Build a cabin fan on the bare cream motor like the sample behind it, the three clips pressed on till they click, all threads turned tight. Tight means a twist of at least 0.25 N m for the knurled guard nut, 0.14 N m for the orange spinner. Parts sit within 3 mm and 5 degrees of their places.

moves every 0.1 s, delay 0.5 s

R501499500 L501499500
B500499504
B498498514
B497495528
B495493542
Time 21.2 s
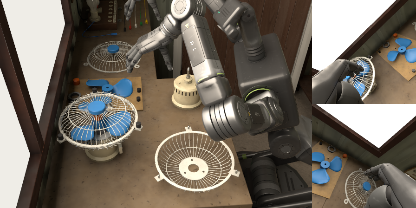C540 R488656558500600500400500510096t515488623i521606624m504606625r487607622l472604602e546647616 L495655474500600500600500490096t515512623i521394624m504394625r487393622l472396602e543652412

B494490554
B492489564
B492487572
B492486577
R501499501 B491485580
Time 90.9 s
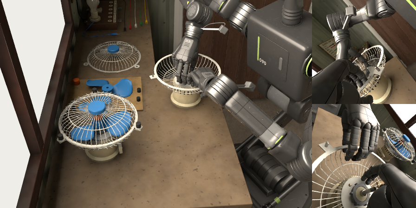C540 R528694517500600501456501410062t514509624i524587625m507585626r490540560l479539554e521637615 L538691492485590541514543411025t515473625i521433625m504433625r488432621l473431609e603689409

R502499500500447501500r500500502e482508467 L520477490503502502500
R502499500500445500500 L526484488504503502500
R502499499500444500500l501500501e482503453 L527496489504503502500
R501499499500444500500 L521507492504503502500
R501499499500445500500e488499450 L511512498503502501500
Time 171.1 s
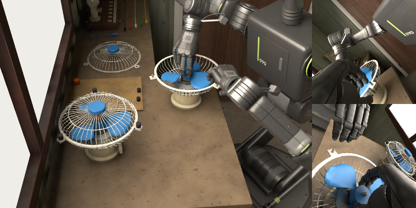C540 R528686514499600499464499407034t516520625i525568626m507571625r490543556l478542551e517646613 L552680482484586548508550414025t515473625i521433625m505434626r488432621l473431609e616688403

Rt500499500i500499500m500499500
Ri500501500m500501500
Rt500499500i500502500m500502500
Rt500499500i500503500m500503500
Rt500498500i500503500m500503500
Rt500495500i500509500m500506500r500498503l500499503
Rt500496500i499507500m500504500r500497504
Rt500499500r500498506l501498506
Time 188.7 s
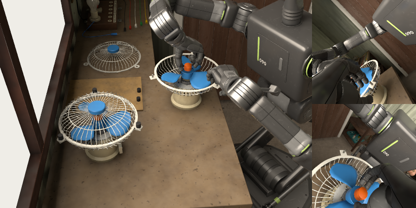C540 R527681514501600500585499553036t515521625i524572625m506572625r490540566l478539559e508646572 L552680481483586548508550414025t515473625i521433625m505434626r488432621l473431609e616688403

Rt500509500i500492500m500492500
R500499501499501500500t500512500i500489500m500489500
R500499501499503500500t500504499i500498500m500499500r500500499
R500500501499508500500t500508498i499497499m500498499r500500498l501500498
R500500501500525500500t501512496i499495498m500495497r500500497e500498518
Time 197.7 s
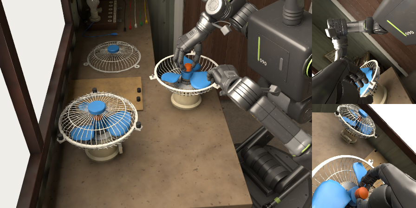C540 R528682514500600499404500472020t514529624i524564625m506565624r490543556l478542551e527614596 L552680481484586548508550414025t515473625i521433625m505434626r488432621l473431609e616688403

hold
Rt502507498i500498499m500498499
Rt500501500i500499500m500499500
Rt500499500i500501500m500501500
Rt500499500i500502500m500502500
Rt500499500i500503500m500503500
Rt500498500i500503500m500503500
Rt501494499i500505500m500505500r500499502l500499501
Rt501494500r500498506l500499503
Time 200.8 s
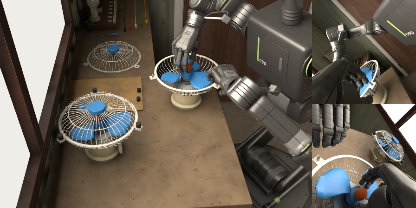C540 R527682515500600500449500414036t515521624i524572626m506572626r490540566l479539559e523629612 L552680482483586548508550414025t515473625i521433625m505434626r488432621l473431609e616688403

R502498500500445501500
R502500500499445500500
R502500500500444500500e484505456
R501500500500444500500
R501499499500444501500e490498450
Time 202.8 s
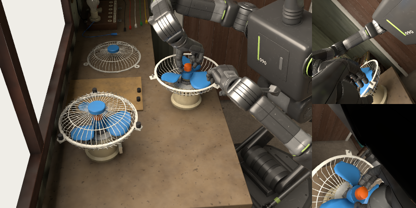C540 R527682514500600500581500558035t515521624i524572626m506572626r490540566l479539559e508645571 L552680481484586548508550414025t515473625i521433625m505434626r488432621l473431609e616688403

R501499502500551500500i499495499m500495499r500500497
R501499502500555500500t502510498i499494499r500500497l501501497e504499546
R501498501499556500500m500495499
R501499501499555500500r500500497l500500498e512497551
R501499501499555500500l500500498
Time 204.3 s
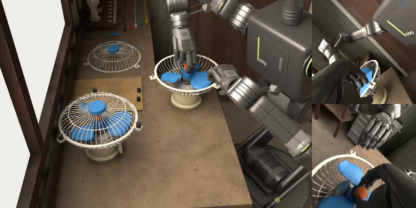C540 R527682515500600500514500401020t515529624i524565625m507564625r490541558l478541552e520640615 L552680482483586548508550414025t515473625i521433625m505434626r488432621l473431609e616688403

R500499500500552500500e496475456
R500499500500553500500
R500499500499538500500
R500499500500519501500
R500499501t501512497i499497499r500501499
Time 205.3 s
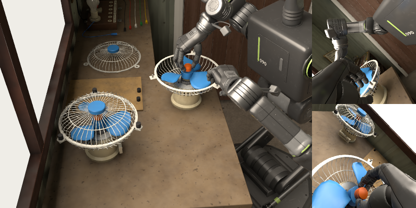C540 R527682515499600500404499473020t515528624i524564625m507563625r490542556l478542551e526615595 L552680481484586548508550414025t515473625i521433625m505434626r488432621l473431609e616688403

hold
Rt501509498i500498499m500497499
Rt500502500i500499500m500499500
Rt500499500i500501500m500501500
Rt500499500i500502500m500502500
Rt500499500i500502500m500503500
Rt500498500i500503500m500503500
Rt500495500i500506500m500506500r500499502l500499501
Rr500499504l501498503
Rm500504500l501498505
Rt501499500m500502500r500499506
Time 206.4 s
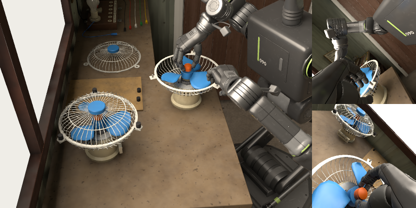C540 R527682515499600501404499473024t514526625i524565625m507565625r490543556l478542551e526614594 L552680481484586548508550414025t515473625i521433625m505434626r488432621l473431609e616688403

Ri500501500
Rr500501503l500500502
Rr500500502l500500502
Rr500500502
Rr500499502l500500502
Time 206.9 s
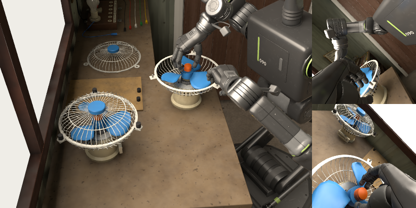C540 R527682515499600500404500473035t514521625i524572625m507571625r490542560l479540555e526614594 L552680481484586548508550414025t515473625i521433625m505434626r488432621l473431609e616688403

hold
Rr500499501
R501498500500499500500l501500501
R501498500500496499500
R501499501499493499500
R501500501499481500500
R501500501500464500500
R500499502500451500500e493539546
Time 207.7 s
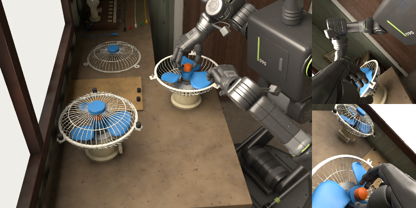C540 R527682515499600500404500473036t515521625i524572625m507572625r490540566l478539559e526614594 L552680481484586548508550414025t515473625i521433625m505434626r488432621l473431609e616688403

R500499502500447500500
R500499501500448500500
R501499500500450500500
R500498500499451500500e487542509
R500498500499450500500e481546498
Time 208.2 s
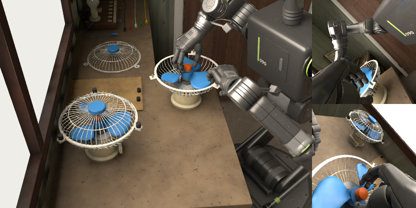C540 R528682514500600500414500449036t515521625i524572625m507572625r490540566l479539560e524621602 L552680481483586548508550414025t515473625i521433625m505434626r488432621l473431609e616688403

R500500501500448500500
R500499500500446501500
R501499500500445501500
R502499500500445500500e483508463
R502500500500445500500
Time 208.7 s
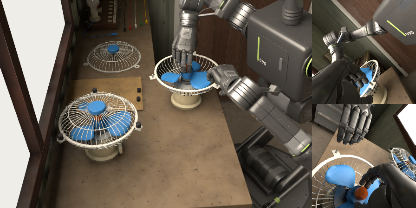C540 R527682515500600501485501401036t515521625i524572625m507572625r490540566l479539560e520640616 L552680482483586548508550414025t515473625i521433625m505434626r488432621l473431609e616688403

R501499500500445500500
R501500500500444500500e489499451
R501499499500445500500
R501499500500445501500e496494451
R501500500500446501500
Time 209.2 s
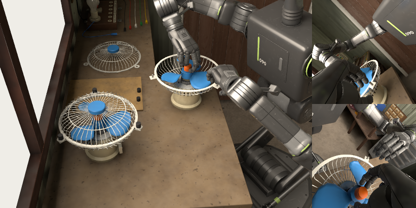C540 R527682515500600501569501428036t515521625i524572625m507572625r490540566l479539560e511652604 L552680482484586548508550414025t515473625i521433625m505434626r488432621l473431609e616688403

R501500500500450501500e504480464
R501500500501468500500e506476479
R500498501501487501500
hold
R500500502
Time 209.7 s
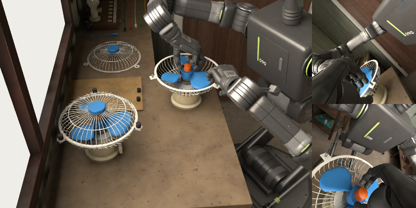C540 R527682515500600499599500515036t515521625i524572625m507572625r490540566l479539560e506652581 L552680481484586548508550414025t515473625i521433625m505434626r488432621l473431609e616688403

hold
Re502492500
R501499500e505480503
Re509473503
Re512468502
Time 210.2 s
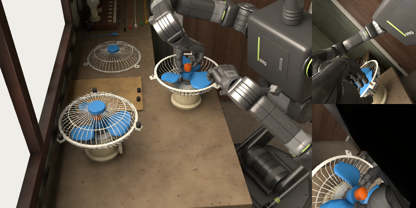C540 R527682514500600500581500558036t515521625i524572625m507572625r490540566l479539560e508645571 L552680481483586548508550414025t515473625i521433625m505434626r488432621l473431609e616688403

Re513469500
Re514470499
Re516470497
Re518469495
Re519471494
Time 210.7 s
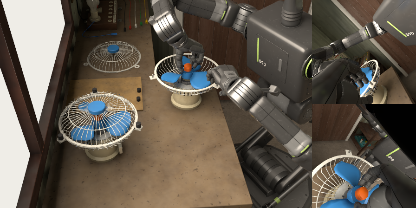C540 R527682514499600500581500558036t515521625i524572625m507572625r490540566l479539560e510639572 L552680481484586548508550414025t515473625i521433625m505434626r488432621l473431609e616689403

Re514480495
hold
hold
Rt500502500i500499500m500499500
R501499502499501499500t500508500i500493500m500493500e496505503
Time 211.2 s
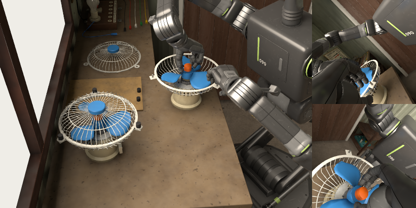C540 R527682514500600500581500558036t515521625i524572625m507572625r490540566l479539560e517624571 L552680481484586548508550414025t515473625i521433625m505434626r488432621l473431609e616688403

R501499502499503499500t500512500i500489500m500488500e494508505
R501499501500508500500t500503499i500497500m500498500e492511508
R501499501500524501500t500505498i500499499m500499499r500500499l500500499e486520520
R500499501500542500500t501510497i499498499m499497498r500500497l500500497e483528536
R500500502499553500500t501511497i499496499e484533546
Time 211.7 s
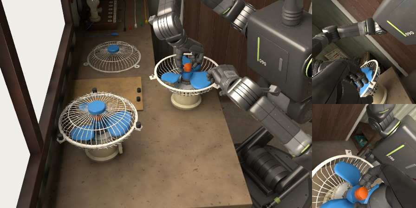C540 R527682514500600500581500558036t515521625i524572625m507572625r490540566l479539560e521618570 L552680481484586548508550414025t515473625i521433625m505434626r488432621l473431609e616688403

R501499503500553500500t502511498i499496499m500496499r500500497l501500497e490531548
R501498502499542500500i499495499r500500497l501501498
R502499501499529499500t503511498m500496499l501501498e500512527
R502499501500521500500t504511497i499494499m500495498r500500497l500500498e500510519
R502499501500519500500l500500498
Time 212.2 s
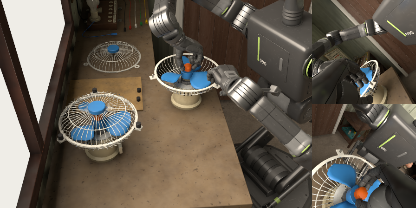C540 R527682514499600500595501530022t514529624i524566625m506565624r490540565l479539559e516626578 L552680481483586548508550414025t515473625i521433625m505434626r488432621l473431609e616688403

R502499501500518500500r500501497l500500498
R502499501500520500500
R502499501500532500500r500501498l500501498e512494526
R502499501500546501500
R502499501499553501500
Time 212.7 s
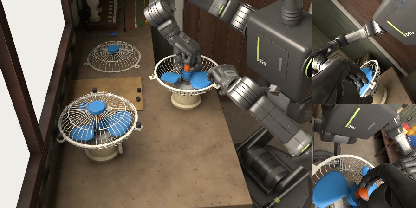C540 R527682515500600500594500466020t513530624i523565625m506565625r490540561l479540555e513636595 L552680482483586548508550414025t515473625i521433625m505434626r488432621l473431609e616688403

R502499501499554500500t504512497r499501499l500501499e525484531
R502499501499552500500
R502499500500549500500e529466511
R502499500500545501500t504511497r500502499
R502499500500542501500e519470495
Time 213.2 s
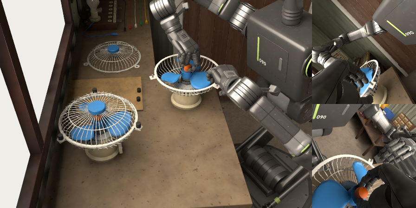C540 R527682515500600501566501425020t514530624i523565625m506564624r490541557l478541552e518635607 L552680482484586548508550414025t515473625i521433625m505434626r488432621l473431609e616688403

R502499500500540501500e507483490
R501499500500542500500e497490483
R501499500501545501500e491490472
R501499499501550501500e485491460
R501499499500553501500e482493449
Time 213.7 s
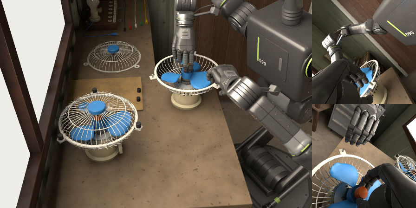C540 R527682515500600500486500401020t514530624i523565625m506564624r490542556l478542551e531622616 L552680482484586548508550414025t515473625i521433625m505434626r488432621l473431609e616688403

R501499499500543501500e487493455
R501498500500524501500
R500498500
hold
hold
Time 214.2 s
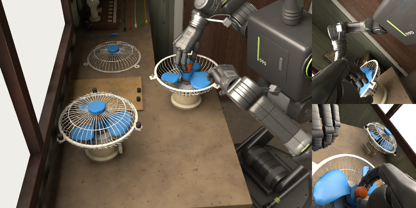C540 R527682515500600501422501438020t515530624i523565625m507564624r490543556l478542551e529617606 L552680482484586548508550414025t515473625i521433625m505434626r488432621l473431609e616688403

R500498500501499500500t502509498i500496499m500497500
R500498500501498500500t501503500i500499500m500499500
R500498500500495500500t500499500i500501500m500501500
R501498500500490501500t500499500
R501499500500474500500t500499500i500502500m500502500
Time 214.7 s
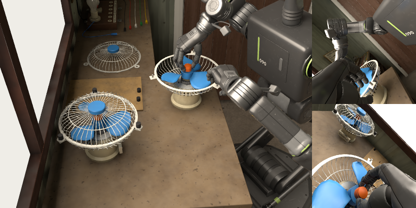C540 R528682515500600500404500473020t515530624i523565625m506564624r490543556l478542551e526615595 L552680482484586548508550414025t515473625i521433625m505434626r488432621l473431609e616688403

R501499501500457500500t500499500i500503500m500503500
R500499502500448500500t500495500i500506500m500506500r500499501l500499501e493542547
R500499502500447501500t500494499m500506500r500499502l500500503
R501499501500449500500t501495500i500503500m500504500r500498506l501498505
R501499500500451500500r500499504l500499503e490539516
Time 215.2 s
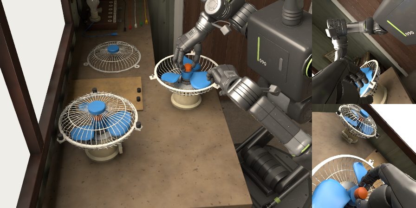C540 R527682515500600500406500466023t514527624i523566625m506565625r490543556l478542551e526616597 L552680481484586548508550414025t515473625i521433625m505434626r488432621l473431609e616688403

R500499500500451500500r500497504l501498505e484543503
R500499500500449500500r500498504e481540492
R500500501500447500500t500501500l501499503
R501499500499445500500l500500502
R501499500499444500500r500501501
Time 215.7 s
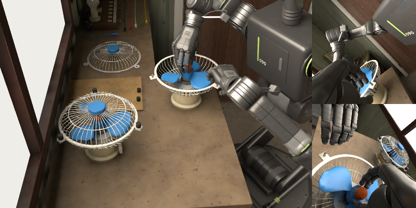C540 R527682515500600501460501409035t515522624i523572625m507572625r490542558l478541554e522634615 L552680482483586548508550414025t515473625i521433625m505434626r488432621l473431609e616688403

R501499499500444500500r500501501e482508459
R501500499500445501500r500501501
R501500500500445501500e487502452
R502498500500444500500r500500501e491496451
R502499500500445500500
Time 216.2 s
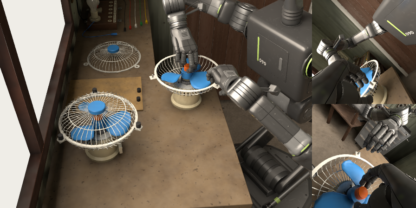C540 R527682515500600500544501410036t515521624i523572625m507572625r490539564l479539559e514650610 L552680482484586548508550414025t515473625i521433625m505434626r488432621l473431609e616688403

R501500500500446501500e497496453
R500500500500446501500e501489458
R500499501501457501500e506475470
R501499501501475501500
hold
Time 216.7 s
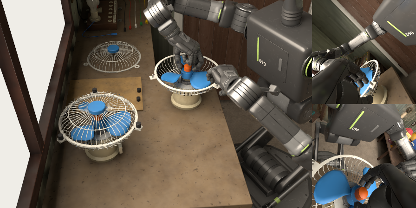C540 R527682515500600499599500485036t515521624i523572625m507572625r490540566l478539560e507652589 L552680482483586548508550414025t515473625i521433625m505434626r488432621l473431609e616688403

hold
R500500501
hold
hold
hold
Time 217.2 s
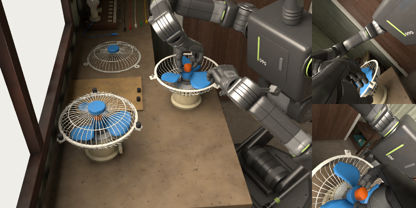C540 R527682514500600500581500558036t515521624i523572625m507572625r490540566l478539560e508646572 L552680481483586548508550414025t515473625i521433625m505434626r488432621l473431609e616688403

R502499501
hold
hold
hold
Re502492500
Re505481502
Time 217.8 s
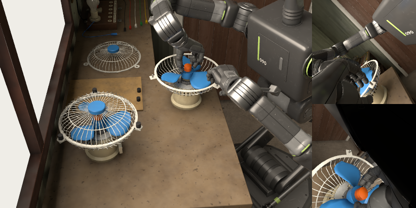C540 R527682514500600500581500559036t515521624i523572625m507572625r490540566l478539560e508646571 L552680481484586548508550414025t515473625i521433625m505434626r488432621l473431609e616688403

Re509472502
R501499500e511470501
Re513468500
Re514470498
Re516469498
Re517471496
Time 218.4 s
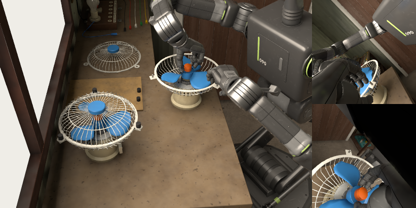C540 R527682515500600500581500559036t515521624i523572625m507572625r490540566l478539560e508643572 L552680481484586548508550414025t515473625i521433625m505434626r488432621l473431609e616688403

Re518472494
Re515478494
hold
hold
hold
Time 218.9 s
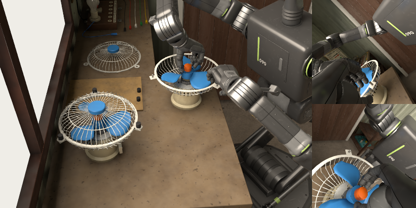C540 R527682514500600500581500559036t515521624i523572625m507572625r490540566l478539560e515627572 L552680481484586548508550414025t515473625i521433625m505434626r488432621l473431609e616688403

R499499502t500504500i500497500m500498501
R499499502500501499500t500509500i500491500m500492501
R500499502500503499500t500511500i500489500m500489500e494508503
R501499501500508500500t500504499i500498499m500498499e492511507
R501499501500525501500t500508498i500498499m500497498r500501498l501500498e488517520
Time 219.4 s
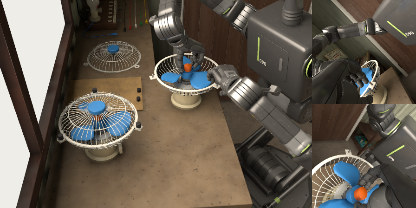C540 R528682514500600500581500559036t515521624i523572625m507572625r490540566l478539560e521619570 L552680481483586548508550414025t515473625i521433625m505434626r488432621l473431609e616688403

R500499501500543500500t501513496i499496498m499496497r500500497e484526536
R500499502499553500500l501501497e482536546
R501499502499555500500t503509498i499494499m500496499r500500497e488535551
R501498502500555500500t503507498m500497500r500500497l501500498e496529551
R501498501500556500500t503509498r500500497l500500498
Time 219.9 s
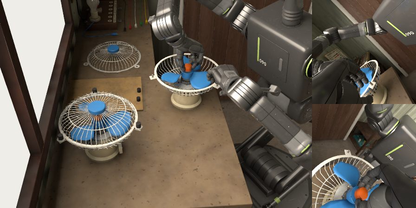C540 R527682515501600500584500555022t515528625i524565626m507566626r490540566l478539560e519621572 L552680481483586548508550414025t515473625i521433625m505434626r488432621l473431609e616688403

R501498501500555500500t503510497i499493498m500496499r500500497l500500498e515501549
R501498501499555500500t503511497l500500498
R501499501499556500500r500501497l500501498e525486540
R501498501499556501500l500501498
R502498501500552501500t503511497l500501498
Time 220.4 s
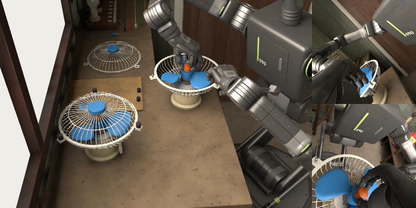C540 R527682515500600500596500474020t514530624i524566625m506565625r490540562l479540556e513635593 L552680482483586548508550414025t515473625i521433625m505434626r488432621l473431609e616688403

R501498500500548500500i498492498r499501498l500501498e527469511
R501498500500545500500
R501498500500543500500e519471495
R501498500500541500500t502507498i499494498m500498499r500502499e506484490
R501499500500543500500e496490482
